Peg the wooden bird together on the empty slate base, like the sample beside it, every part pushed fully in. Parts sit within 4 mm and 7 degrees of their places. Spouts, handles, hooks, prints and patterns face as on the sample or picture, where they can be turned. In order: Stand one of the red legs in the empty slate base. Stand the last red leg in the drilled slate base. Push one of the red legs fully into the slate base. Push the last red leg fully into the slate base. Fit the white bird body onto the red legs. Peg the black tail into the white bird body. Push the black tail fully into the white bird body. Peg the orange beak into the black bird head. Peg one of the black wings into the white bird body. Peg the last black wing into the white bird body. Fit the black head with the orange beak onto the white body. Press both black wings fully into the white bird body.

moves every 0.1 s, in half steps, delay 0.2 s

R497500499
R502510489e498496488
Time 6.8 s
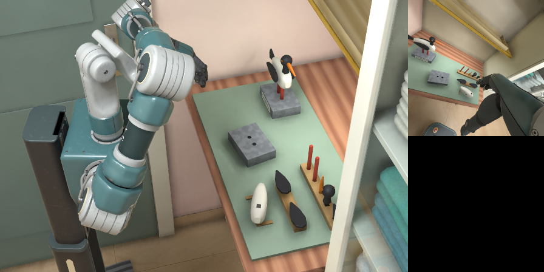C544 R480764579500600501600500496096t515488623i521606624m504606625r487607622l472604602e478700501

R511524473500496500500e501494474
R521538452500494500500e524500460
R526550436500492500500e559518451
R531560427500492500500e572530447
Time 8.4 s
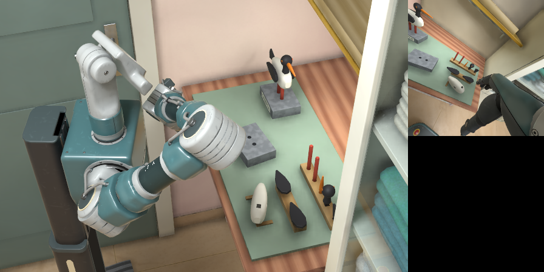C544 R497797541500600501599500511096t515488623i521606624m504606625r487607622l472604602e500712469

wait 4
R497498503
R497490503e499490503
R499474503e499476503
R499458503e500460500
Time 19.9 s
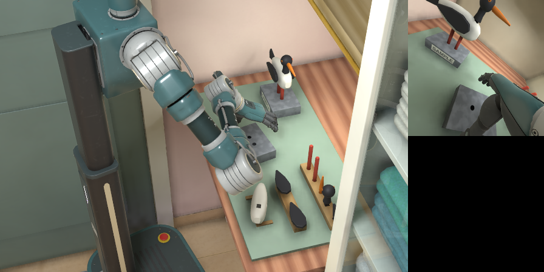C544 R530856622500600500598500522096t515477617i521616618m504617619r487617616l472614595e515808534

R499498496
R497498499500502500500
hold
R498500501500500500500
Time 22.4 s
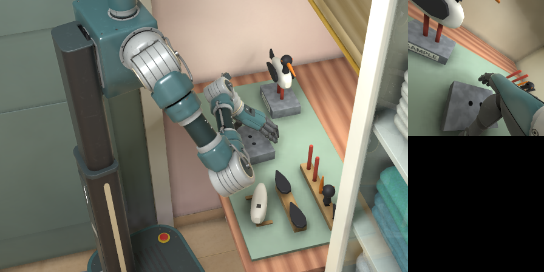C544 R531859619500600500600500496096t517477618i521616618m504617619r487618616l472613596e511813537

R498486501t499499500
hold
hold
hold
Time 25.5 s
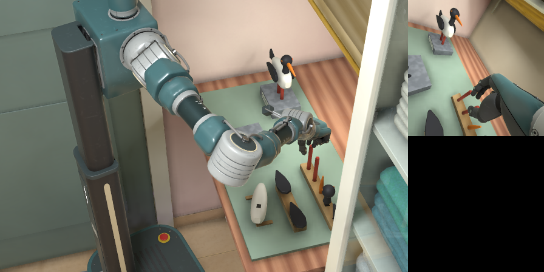C544 R569833579503600505560494580019t515529624i523563625m506563625r490540566l479539559e511753496

R509498488502488499500
Ri500501500
hold
R496500501
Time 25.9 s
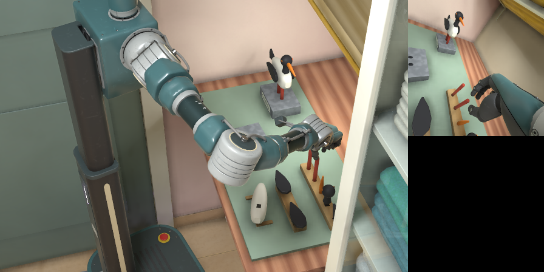C544 R575833574503600506548493588020t515529625i524564625m506564625r490540566l479539560e511753496

hold
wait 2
R494508506
R493522511
R496546512
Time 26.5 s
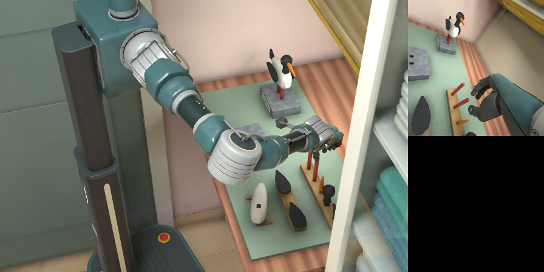C544 R575833573503600506547493588020t515529625i524564625m506564625r490540566l479539560e511753496

R499564509499500498500
R498574507
R498572507
R498556507
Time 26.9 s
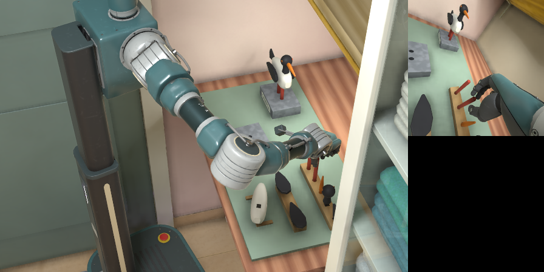C544 R575843575503600506547493588020t515529625i524564625m506564625r490540566l479539560e513758498

R498538505
R497518503
hold
hold
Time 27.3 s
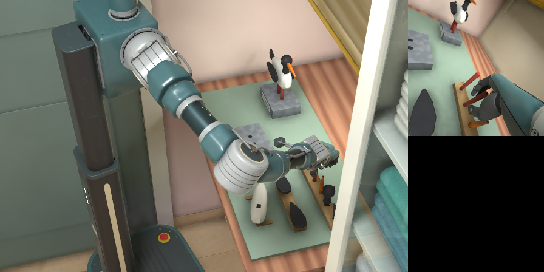C544 R575854576503600506547493588020t515529625i524564625m506564625r490540566l479539560e515766501

Rt500504500i500497500m500497500
Rt500506500i500495500m500495500
Rt500506500i500495500m500495500
R498498501t500506500i500495500m500495500
Rt500506500i500495500m500495500
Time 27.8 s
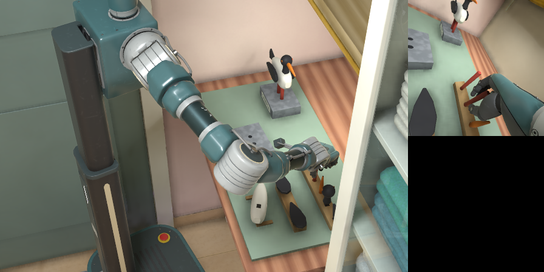C544 R575854576504600506547493588014t515532625i524562625m506561625r490540566l479539560e515766501

Rt500506500i500495500m500495500
Rt500500499i499500500m500495500
Rt501506498i499497499m500499499
Rt501512496i499494498m500498498r500500498l500500498
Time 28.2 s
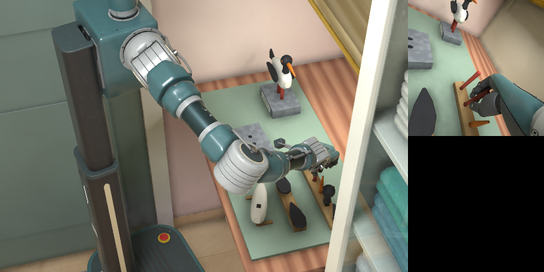C544 R575854576504600506547493588005t515537625i525558626m506555626r490540566l479539560e515766501

Rt501514496i499493498m500498498r500500497l501500497
Rt501512497m500496498r500500497
Rr500500497l501501497
Rt502510497i498492497r500500497
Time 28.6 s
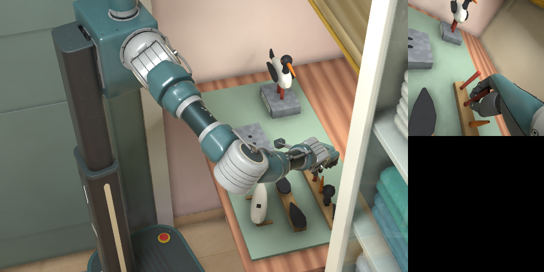C544 R575854576504600506547493588002t514539625i525558626m506555625r490540564l479539558e515766501

Rr500500497l500500498
R497500503r500500497l500500498
hold
Rr500501497l500501498
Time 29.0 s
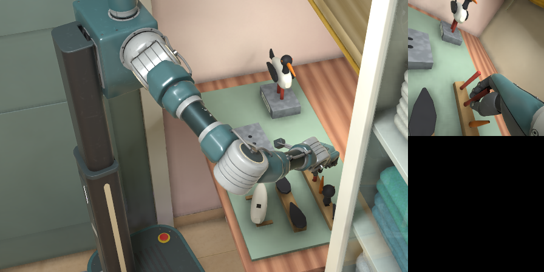C544 R575854576504600506547493588002t514539625i525558626m506555625r490540560l479540555e515766501

hold
hold
Rr500501499l500501498
hold
hold
Rr499501499
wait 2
R494468502
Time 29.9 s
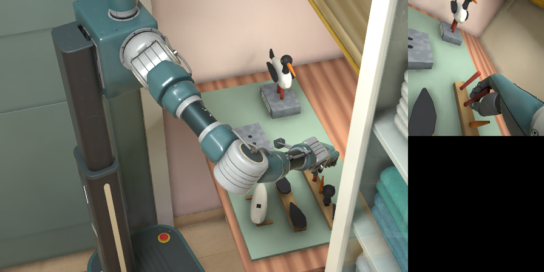C544 R575854576504600506547493588002t514539625i525557626m506554625r490542556l478542551e515766501

R485440505
R454434514
R416456528
R397476545
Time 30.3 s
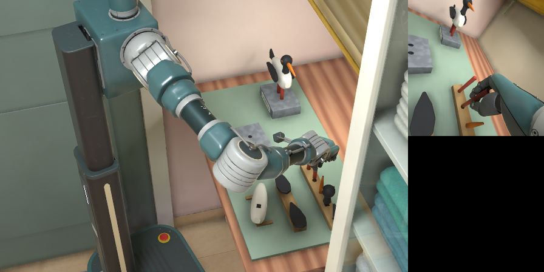C544 R574847576504600506547493588002t514539625i525557626m506554625r490542556l478542551e514763499

R397488562t502512496i498492497r500501500
R407494578t502513495i498491497m500496498
R414496586t503514495m500495498
R422494591i497490497e520556525
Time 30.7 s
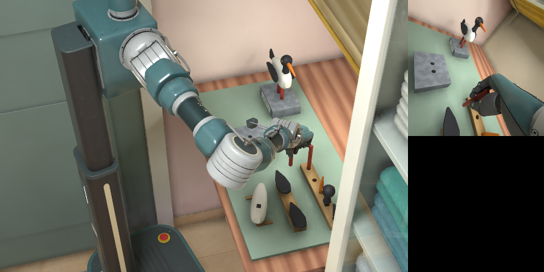C544 R555842586504600506547493588002t514539625i525558626m506554625r490543556l478542551e511757496

R425494595t502510497i497492497m500497499
R431494597500498500500i498491497
R432498594
R443502580
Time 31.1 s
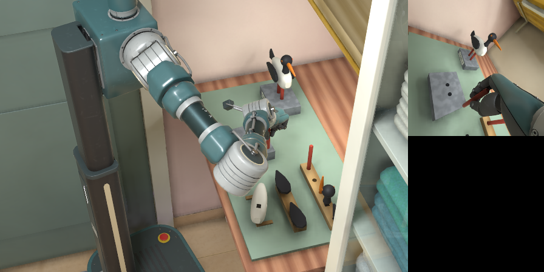C544 R540841605504600506547493588002t515539625i524558626m506554625r490543556l478542551e515768501

R454506561
R472512535i497492497
R485514516
R495512504
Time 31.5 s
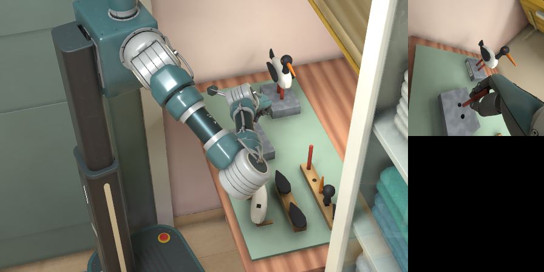C544 R529842620504600506546493588002t515539625i525557626m506554625r490543556l478542551e518785512

hold
hold
hold
hold
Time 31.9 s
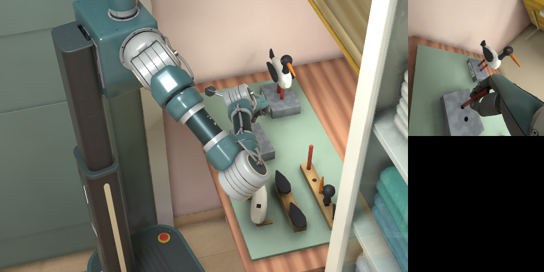C544 R528844621504600506546493588002t515539625i524558626m506554625r490543556l478542551e518788514

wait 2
R497502499503502501500
R496506495504502501500
R497506492504500501500
R498506494504500501500
R502508499
R503512501
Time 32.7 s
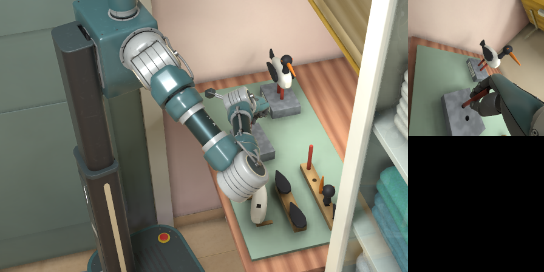C544 R528845620503600508547491588002t515539625i524558626m506554625r490543556l478542551e516787512

R501510504
R498508501
R495506498504500499500
R494508494508500497500t502512496i498490497
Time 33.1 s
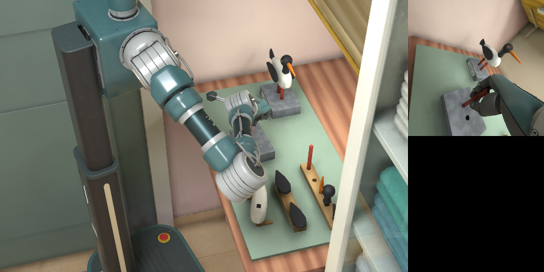C544 R529847620503599510547490588002t515539625i524558626m506554625r490543556l478542551e516788512

R495508491511502494500t502514495i498490496
R494506494511502494500m499497498
R496506501498500501500
R501504510486500507500
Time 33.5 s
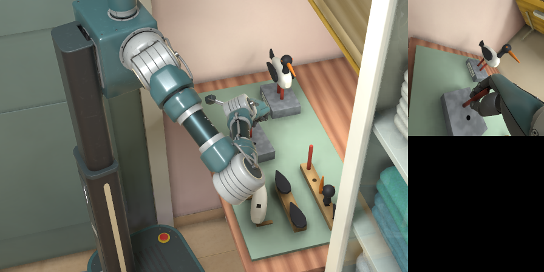C544 R529848619505599514547485587001t515539625i524558626m506554625r490543556l478542551e514787510

R507504514478500510500i497489496m500497499
R505504515480498509500
R499506504494498502500
R494506494509500495500
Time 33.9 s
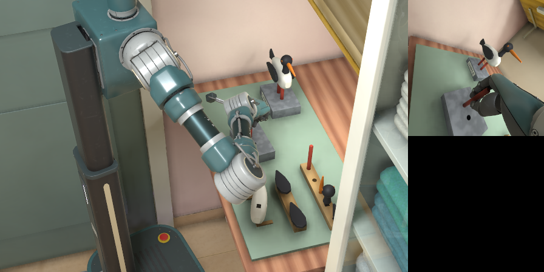C544 R529848620502600509548491587001t514540624i524558626m505554624r490543556l478542551e516788513

R490506483519502489500
R488508483521502488500
R493508492511500494500
R497506503497500503500
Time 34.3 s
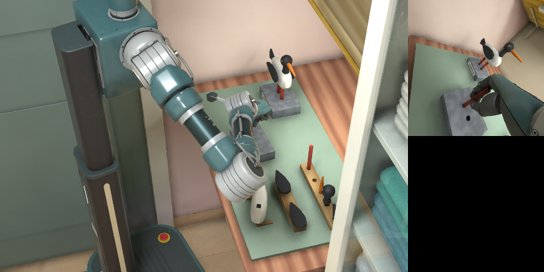C544 R529848620504599512547488587001t514540624i524558626m506554625r490543556l478542551e515788511

R501504508491500505500
hold
R498506501
hold
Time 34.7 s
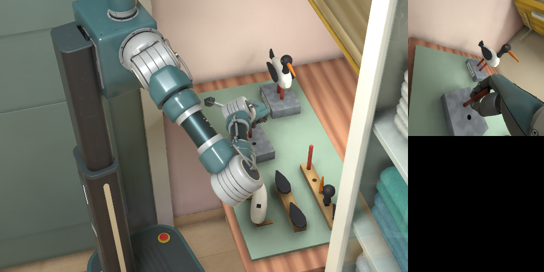C544 R529849619505599514547485587001t514540624i524558626m506554625r490543556l478542551e514788510

hold
R496502499t502506498i499494498m500499499
R496500499t500499500i500499500m500499500
Ri500501500m500501500
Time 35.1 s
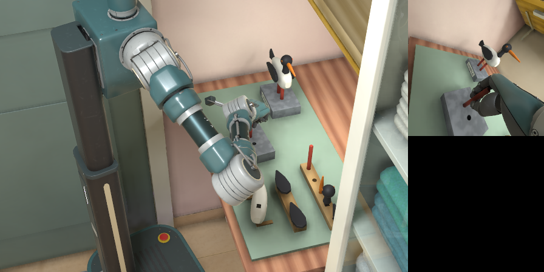C544 R529849619504599514547486587001t514540624i524558626m506554625r490543556l478542551e514788510

R498498501t500499500i500502500m500502500
R496496501t500498500i499502500m500503500
R496494501t500497500i499502500m500503500
R496494501t500492500i499507499m500509500r500498503l500499503
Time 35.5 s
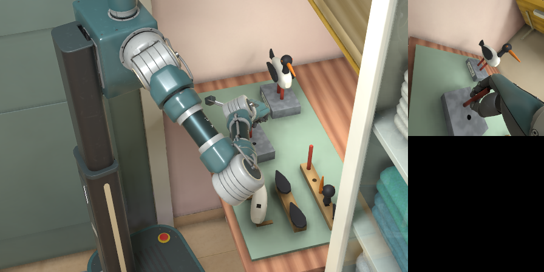C544 R529848619504599514547486587004t514538625i525560626m506555625r490543556l478542551e514788510

Rt501493500i500506499m501510500r500497504
Ri500502500m501506501r500498506l501498506
Ri500498500r500499505
Rm500499500r500500504l500500503
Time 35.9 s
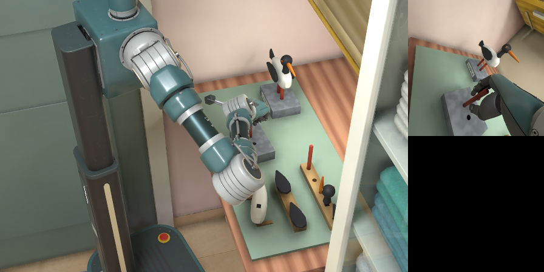C544 R529848619504599514547486587018t514531625i523566625m506563625r490541559l478541553e514787510

R498484501l500500502
R498454501r500500502
R500424500e520456491
R501404497l501500501
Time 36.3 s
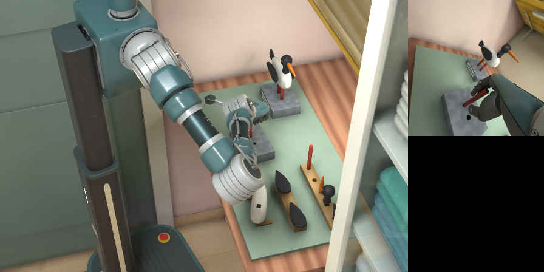C544 R529847619504599513547486587020t515530624i523564625m506565625r490540564l478540558e514787510

R520416484497500499500r500500501
R550456461
R575490443496500501500
R585506436496500501500
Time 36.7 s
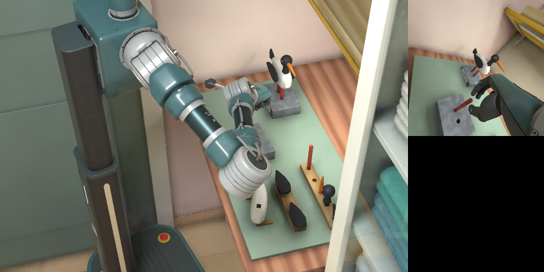C544 R530830618505599513547486587020t515530624i523564625m506564625r490540566l479539559e518778508

R588508437496498501500
R586508437496498499500
R586508437496500499500
R584508438496500499500
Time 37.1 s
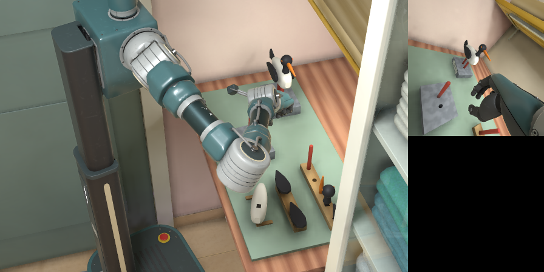C544 R547830605504599510547489588020t515530624i523564625m506564625r490540566l479539559e516764501

R577508443496500499500
R562506453
R542504468498500501500
R525502480
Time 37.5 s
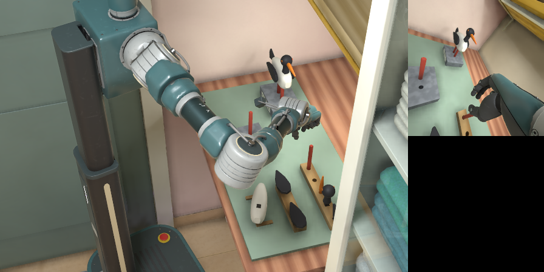C544 R564832592503600508547492588020t515530624i523564625m506564625r490540566l479539559e515759499

R512500492
R503500497
hold
hold
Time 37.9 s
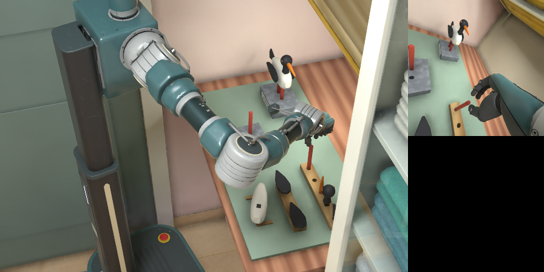C544 R571832587503600507547493588020t515530624i523564625m506564625r490540566l479539559e515759499

hold
R496498501
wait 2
R496510501497500499500
R497524503
R498548505
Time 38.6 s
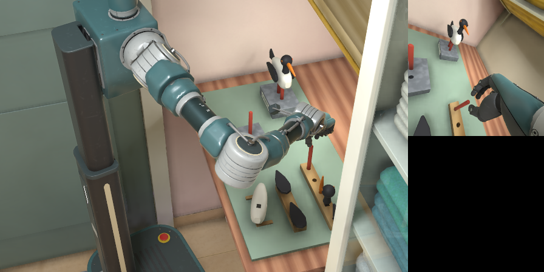C544 R571832587503600507547493588020t515530624i523564625m506564625r490540566l479539559e515759499

R498562505500502500500
R498572505
R498570505
R499556504
